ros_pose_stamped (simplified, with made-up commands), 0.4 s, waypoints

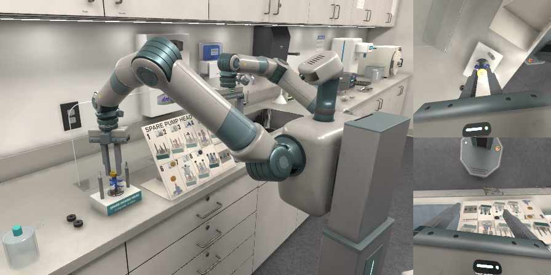R 435 79 235, 0 0 -100, 0 100 0, 128. L 524 545 131, 0 0 -100, -67 -74 0, 28. Base. Camera -454 902 615, 73 -59 -34, -63 -78 0
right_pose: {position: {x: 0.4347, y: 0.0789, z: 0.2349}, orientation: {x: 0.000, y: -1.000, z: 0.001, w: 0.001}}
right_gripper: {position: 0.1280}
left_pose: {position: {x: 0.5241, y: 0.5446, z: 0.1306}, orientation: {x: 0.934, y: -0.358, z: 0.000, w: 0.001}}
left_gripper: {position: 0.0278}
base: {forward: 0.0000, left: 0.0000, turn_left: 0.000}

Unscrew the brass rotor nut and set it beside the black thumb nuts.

right_pose: {position: {x: 0.4348, y: 0.0791, z: 0.2348}, orientation: {x: 0.000, y: -1.000, z: 0.000, w: 0.001}}
left_pose: {position: {x: 0.5244, y: 0.5447, z: 0.1298}, orientation: {x: 0.925, y: -0.380, z: -0.001, w: 0.002}}
left_gripper: {position: 0.0428}
